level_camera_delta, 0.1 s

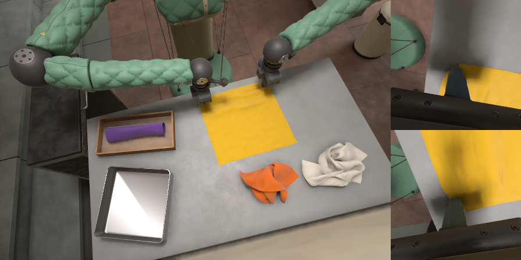R -47 816 442, 0 100 1, 24 1 -97, 0. L 215 816 506, 1 100 1, 24 0 -97, 0. Base. Camera 830, -9 93 35, 99 10 0

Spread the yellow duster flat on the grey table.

R500499499500500500503 L500500500500500500500 B500500500
